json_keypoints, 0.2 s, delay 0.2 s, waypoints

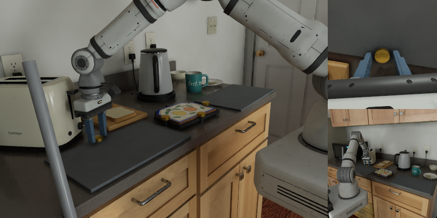R 553 413 25, 1 0 -100, -42 91 0, 43. Base. Camera -167 722 351, 75 -59 -32, -63 -78 -4
{"arm": {"points": [552.6, 413.3, 144.8, 566.4, 384.6, 24.9, 540.4, 441.5, 24.7]}, "base": [0.0, 0.0, 0.000]}

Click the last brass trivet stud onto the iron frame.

{"arm": {"points": [552.3, 412.9, 144.1, 561.5, 394.8, 24.2, 545.0, 430.8, 24.1]}, "base": [1.0, 0.0, 0.000]}
